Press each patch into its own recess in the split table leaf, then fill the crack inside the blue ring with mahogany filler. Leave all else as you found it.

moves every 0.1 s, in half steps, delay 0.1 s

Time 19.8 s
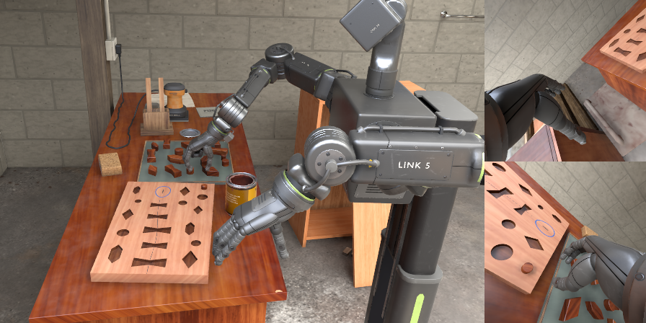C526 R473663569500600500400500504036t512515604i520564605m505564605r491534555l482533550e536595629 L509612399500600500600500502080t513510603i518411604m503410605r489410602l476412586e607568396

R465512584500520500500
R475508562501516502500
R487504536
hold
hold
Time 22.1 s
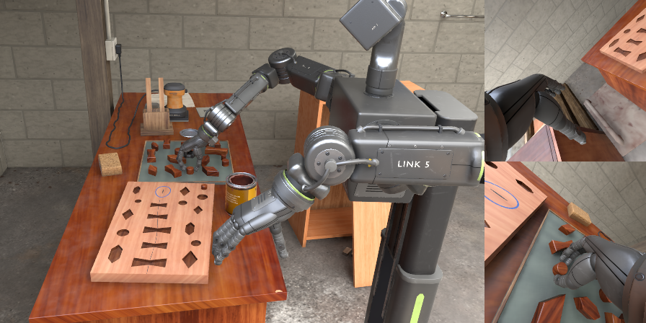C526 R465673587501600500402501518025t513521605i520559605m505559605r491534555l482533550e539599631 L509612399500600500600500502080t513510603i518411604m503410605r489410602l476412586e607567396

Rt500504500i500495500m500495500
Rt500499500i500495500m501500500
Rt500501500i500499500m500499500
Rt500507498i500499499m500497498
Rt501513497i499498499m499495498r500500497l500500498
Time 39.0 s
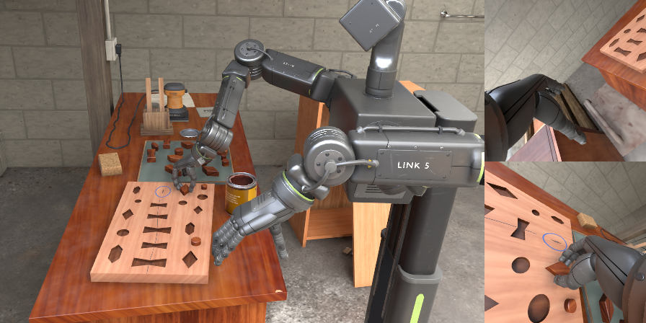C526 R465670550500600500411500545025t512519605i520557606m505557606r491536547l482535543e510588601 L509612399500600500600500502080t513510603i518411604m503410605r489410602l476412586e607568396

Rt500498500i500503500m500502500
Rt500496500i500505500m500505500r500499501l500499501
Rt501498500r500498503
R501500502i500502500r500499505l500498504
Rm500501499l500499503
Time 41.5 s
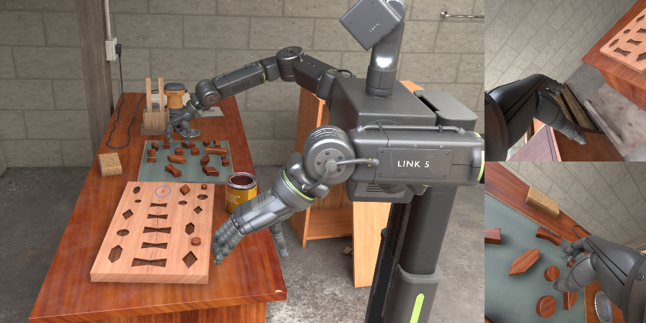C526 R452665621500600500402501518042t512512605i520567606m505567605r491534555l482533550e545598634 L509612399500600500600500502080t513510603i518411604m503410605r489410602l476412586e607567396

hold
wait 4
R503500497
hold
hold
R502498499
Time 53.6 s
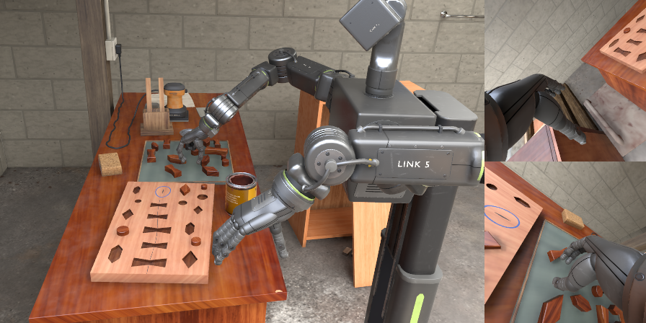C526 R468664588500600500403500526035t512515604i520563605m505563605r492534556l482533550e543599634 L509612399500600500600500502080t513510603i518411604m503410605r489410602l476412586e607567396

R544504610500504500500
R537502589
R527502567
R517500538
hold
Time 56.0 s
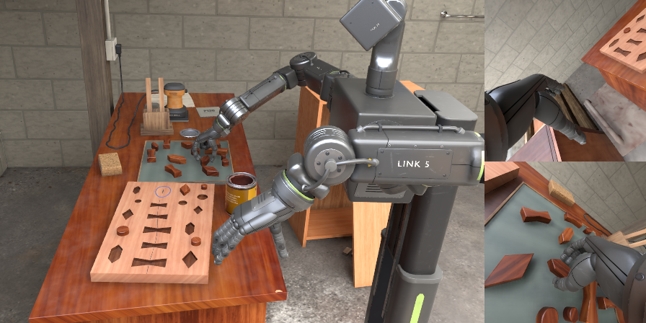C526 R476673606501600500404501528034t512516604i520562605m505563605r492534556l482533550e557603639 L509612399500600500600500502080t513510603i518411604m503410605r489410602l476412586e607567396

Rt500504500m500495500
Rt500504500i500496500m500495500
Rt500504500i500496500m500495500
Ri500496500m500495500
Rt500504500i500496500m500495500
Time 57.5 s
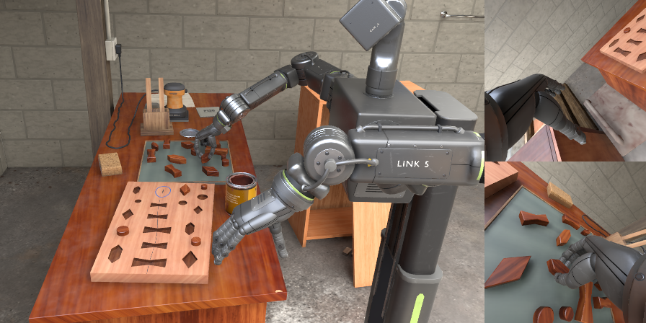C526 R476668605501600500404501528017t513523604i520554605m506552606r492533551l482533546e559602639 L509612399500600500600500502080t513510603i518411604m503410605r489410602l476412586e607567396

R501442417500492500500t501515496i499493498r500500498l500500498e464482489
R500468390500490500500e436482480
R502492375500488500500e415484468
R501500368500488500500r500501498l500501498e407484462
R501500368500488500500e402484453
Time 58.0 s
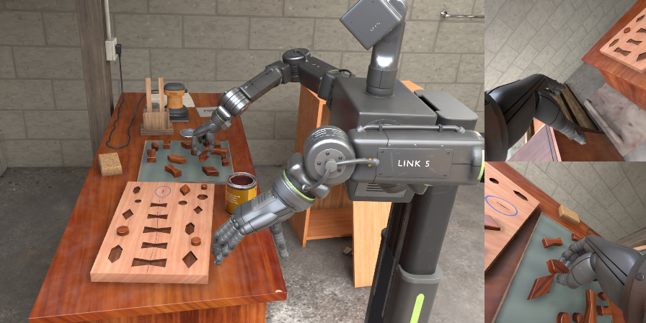C526 R475661585501600500403500522017t513523604i520553605m506552606r492533549l482533544e550599636 L509612399500600500600500502080t513510603i518411604m503410605r489410602l476412586e607567396

R503500368500488500500
R503498368498488501500
R503500368498488501500r499501499l500501500e399490422
R501500368498488501500e401474409 Le499504498
R501502368500488500500e402458394
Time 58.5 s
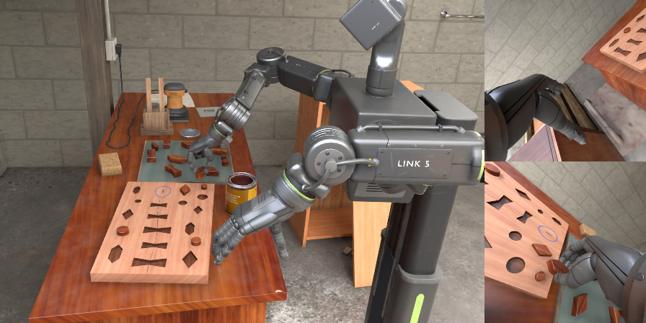C526 R475661554500600500401500513017t513523604i520553605m506552606r492535547l482535543e523596620 L509612399500600500600500502080t513510603i518411604m503410605r489410602l476412586e607567396

R501500368500488500500e411448382
R502498370500488500500e423446374
R502498370498488501500e436448368
R503500372498488501500e448466372
R502500370498488501500e457480375
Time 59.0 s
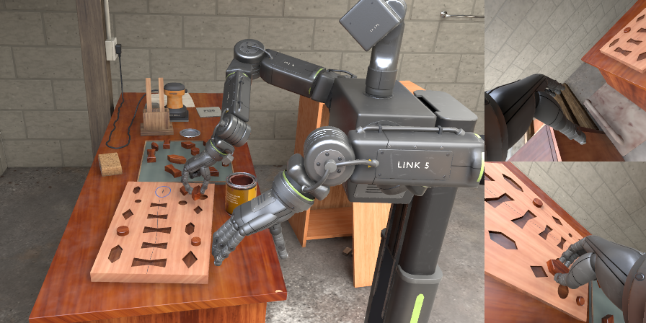C526 R475661528500600501400500505017t513523604i520553605m506552606r491535547l482535543e509587598 L509612399500600500600500502080t513510603i518411604m503410605r489410602l476412586e607568396

R502502375498490501500e467492378
R501512392498492501500e475506396
R502524415498494501500e482522415
R503532446e488528445
R502532470
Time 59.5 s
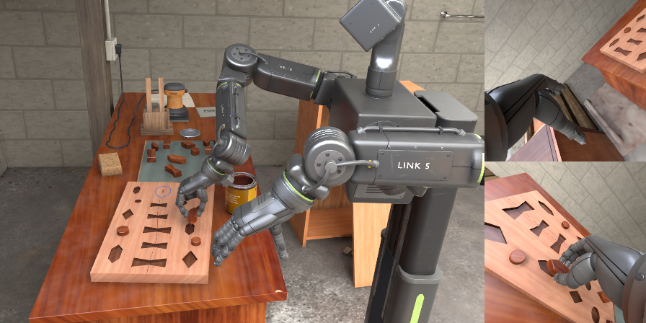C526 R475665502500600501400500499017t513523604i520553605m506552606r491535547l482535543e501587571 L509612398500600500600500502080t513510603i518411604m503410605r489410602l476412586e607567396

R502522489
hold
hold
hold
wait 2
R501500504
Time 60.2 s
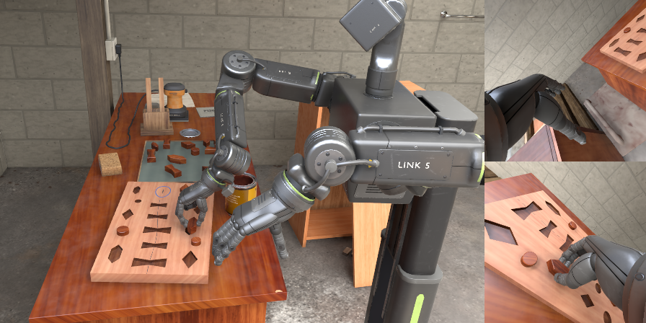C526 R475668501500600500400500498017t513523604i520553605m506552606r491535547l482535543e501589569 L509612399500600500600500502080t513510603i518411604m503410605r489410602l476412586e607568396

R502500506
hold
R501498504
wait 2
R496498506500492500500
R491500510500486500500
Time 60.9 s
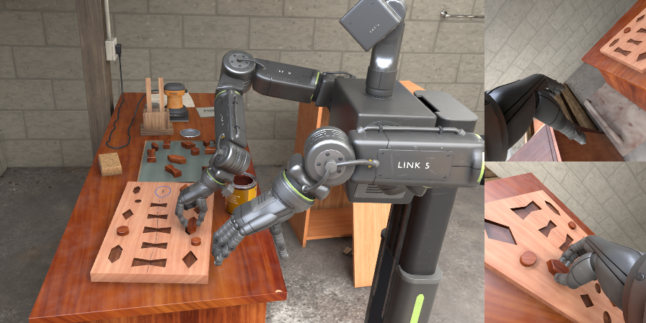C526 R475668501500600500400500497017t513523604i520553605m506552606r491535547l482535543e501589570 L509612399500600500600500502080t513510603i518411604m503410605r489410602l476412586e607568396

R491502510
hold
R499504503
R503504501
R503506501
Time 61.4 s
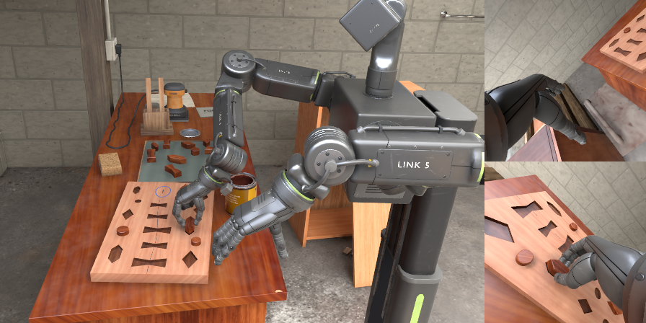C526 R473668502500600500400500492017t513523604i520553605m506552606r491535547l482535543e501589572 L509612399500600500600500502080t513510603i518411604m503410605r489410602l476412586e607568396

R503506501i500494499m499491496r500501500
hold
hold
hold
R503504501
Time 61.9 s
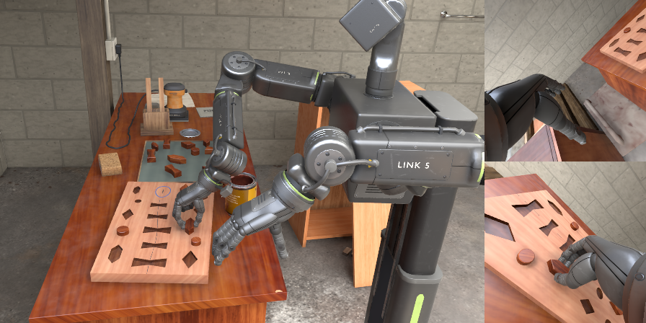C526 R473670502500600500400500492017t513523604i521553606m505552606r491536547l482535543e501590571 L509612399500600500600500502080t513510603i518411604m503410605r489410602l476412586e607568396

R503508503
R501508504
R501506504
R503502501
R503498501t501512497i499496498m500494497
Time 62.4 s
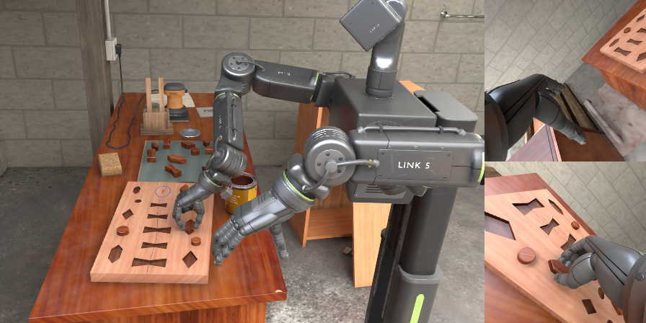C526 R473671502500600500400500492017t513523604i521553606m505552606r491536547l482535543e501591571 L509612399500600500600500502080t513510603i518411604m503410605r489410602l476412586e607568396

Rt500504499i500498499m500498499
Rt500499500i500501500m500501500
Rt500499500i500501500m500501500
Rt500499500i500502500m500502500
Rt500498500i500503500m500502500
Rt500495500i500506500m500506500r500499501l500499501
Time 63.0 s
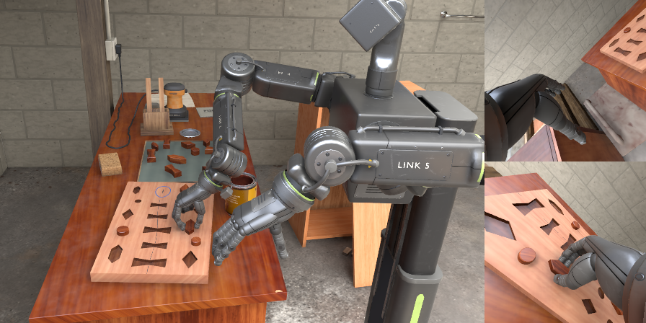C526 R473671502500600500400500492022t513520605i521556605m505555606r491536547l482535543e501591571 L509612399500600500600500502080t513510603i518411604m503410605r489410602l476412586e607568396

Rt500497500i500504500r500499504l500500502
Rt500499500r500499503l500499503
Rt500501500i499500500r500499506l501498505
R501494504r500499504
R501472504t500501500r500499504l500500502
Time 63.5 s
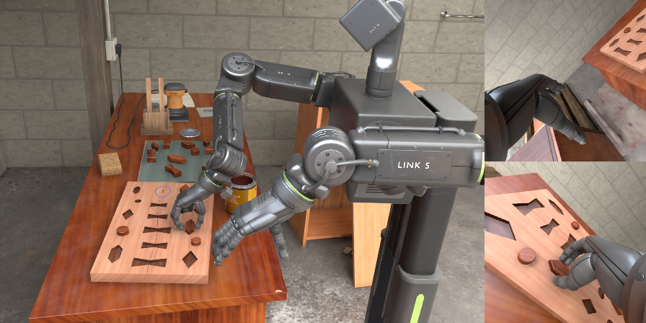C526 R473671502500600500400500492029t513518605i520560605m505560606r492534553l482533547e501591571 L509612399500600500600500502080t513510603i518411604m503410605r489410602l476412586e607568396

R502450512t500498500i500503500m500502500r500500502l500500502e507464514
R503446546t500496500i500504500m500504500e514456548
R503458583i500504500e522458577
R505478614
R504492630
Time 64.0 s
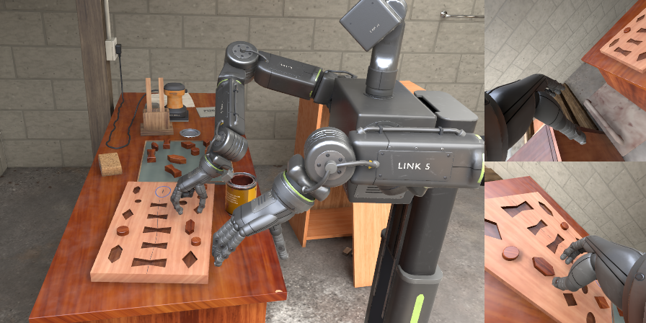C526 R473662510500600500400500492036t513515605i520564605m505564606r492534555l482533550e503584578 L509612398500600500600500502080t513510603i518411604m503410605r489410602l476412586e607567396

R506502633
R505504633
R506506633e565522622
R507506633e579536625
R514506633e590542619
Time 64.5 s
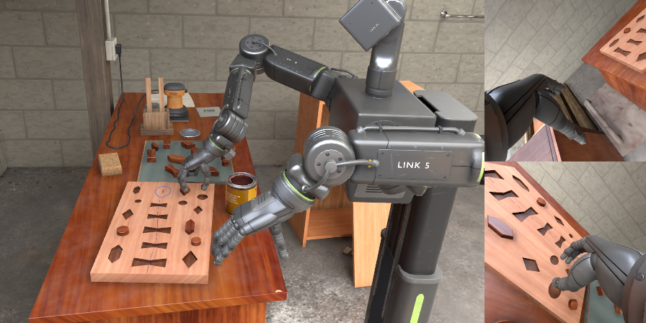C526 R474662542500600500400500492037t513515605i520564605m505564606r492534556l482533550e517586610 L509612399500600500600500502080t513510603i518411604m503410605r489410602l476412586e607568396

R521506630e602546613
R533504628e617544606
R541506626e625544593
R545504624e636546582
R545504624
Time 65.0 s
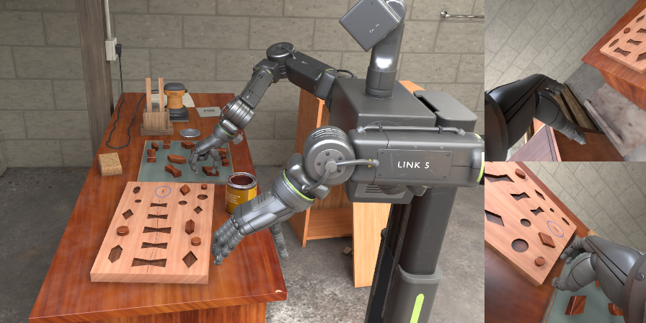C526 R480664567500600500400500492037t513515605i520564605m505564606r492534556l482533550e536594629 L509612399500600500600500502080t513510603i518411604m503410605r489410602l476412586e607568396

R545504626502500499500
R545506624
R544504616
R541504607
R534502586
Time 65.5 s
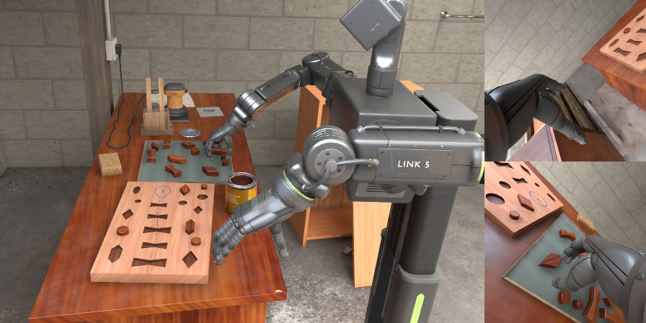C526 R489665593500600500400500492037t513515605i520564605m505564606r492534556l482533550e567603641 L509612399500600500600500502080t513510603i518411604m503410605r489410602l476412586e607567396

R525502566
R513500538
R506500517
hold
hold
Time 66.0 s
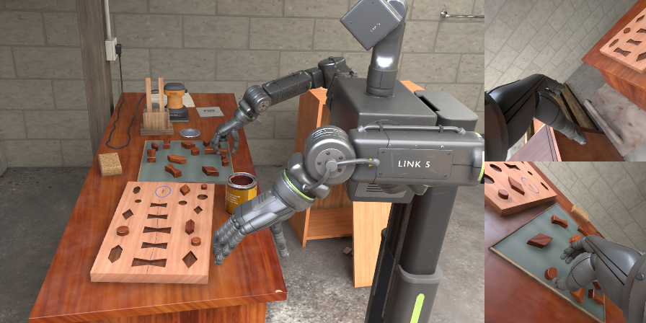C526 R493665604500600500400500492037t513515605i520564605m505564606r492534556l482533550e581606641 L509612399500600500600500502080t513510603i518411604m503410605r489410602l476412586e607567396

hold
hold
hold
R502500499
R501500497
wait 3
R504518499e502510499
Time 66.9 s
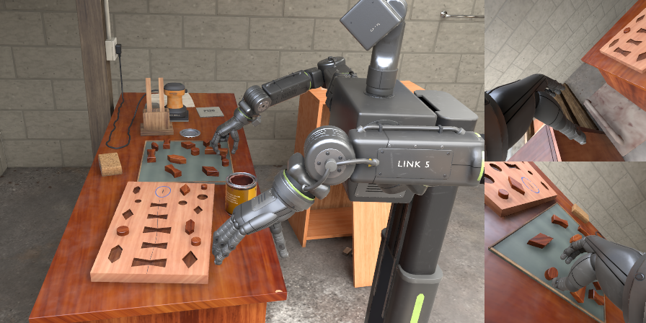C526 R493665604500600500400500492037t513515605i520564605m505564606r492534556l482533550e580606641 L509612399500600500600500502080t513510603i518411604m503410605r489410602l476412586e607567396

R504536501e496504501
R503542501
R503536501
R502524499
R502514499
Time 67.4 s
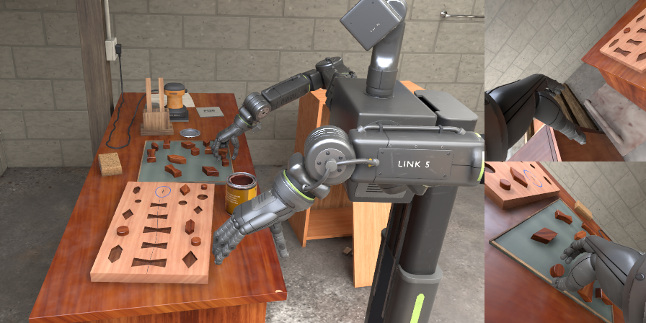C526 R493671604500600500400500492037t513515605i520564605m505564606r492534556l482533550e579606641 L509612399500600500600500502080t513510603i518411604m503410605r489410602l476412586e607567396

hold
hold
hold
Rt500504500i500497500m500496500
Rt500506500i500495500m500494500
Rt500506500i500495500m500494500
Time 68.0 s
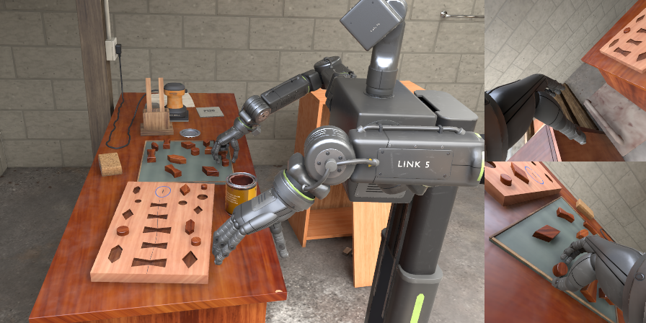C526 R493673604500600500400500492033t513516605i520563605m505562606r492534556l482533550e578606641 L509612399500600500600500502080t513510603i518411604m503410605r489410602l476412586e607567396

Rt500505500i500495500m500494500
Rt500505500i500495500m500494500
Rt500504500i500495500m500494500
Rt500499500i500495500m500499499
Ri500494500
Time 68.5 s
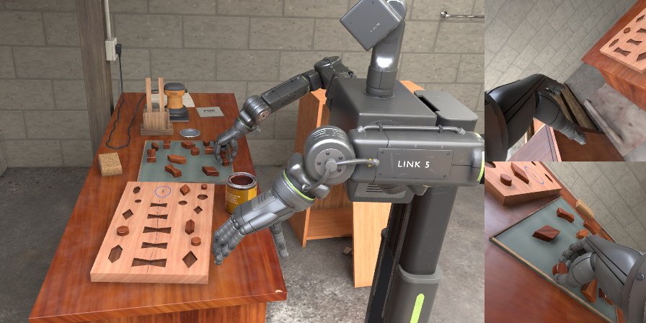C526 R493673604500600500400500492020t513522605i520555606m505555606r492534556l482533550e578606641 L509612399500600500600500502080t513510603i518411604m503410605r489410602l476412586e607567396

Ri500494500
Rt500507499i500499499m500497499
Rt501510498i500499499m500496499r500500498l500500498
Rt501509498i500500499
R502496499i499498499m500496499r500500497
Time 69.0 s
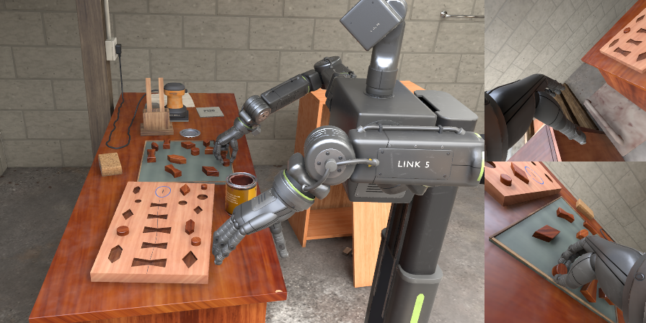C526 R493673604500600500400500492018t513522605i520553606m505554605r492534555l482533549e578606641 L509612399500600500600500502080t513510603i518411604m503410605r489410602l476412586e607567396

R502482499i499496499m500495499l501500498
R501460497t500508499r500500498
R494436483t500508498r500500498l501501498
R487424462r500500498l500500498
R476442430
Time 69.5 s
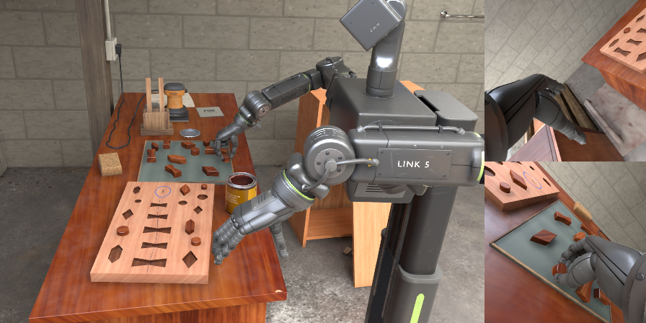C526 R493668603500600500400500492018t513522605i520553605m505554606r492534552l483533546e580606641 L509612399500600500600500502080t513510603i518411604m503410605r489410602l476412586e607567396

R467470403t501508498r500501498l500500498
R460492389t501509498m500494498
R458500383t501510498i499496499r500501498l500501499
R458500383t501511497i499495498m499493497l500501499
R460500383r500501498
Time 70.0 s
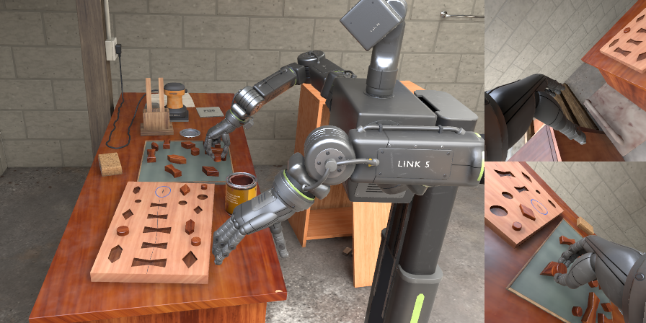C526 R486661584501600501400501492018t513523605i520553605m506553606r492535549l482534544e560601639 L509612399500600500600500502080t513510603i518411604m503410605r489410602l476412586e607567396

R460500385l500501499
R462500384e375480431
R462500384e382484422
R460500385e391486415
R460500385e401494407
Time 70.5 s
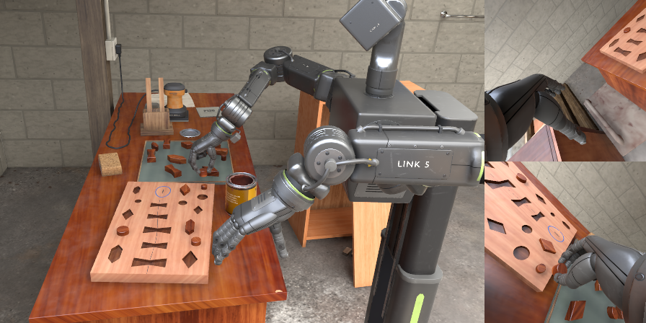C526 R476661558501600501400501492017t513523604i520552605m505553605r492536547l482535543e531596626 L509612399500600500600500502080t513510603i518411604m503410605r489410602l476412586e607567396

R461502386e411500406 Le500498500
R467512403e430510418
R475524426e446514430
R486534454
R492532475
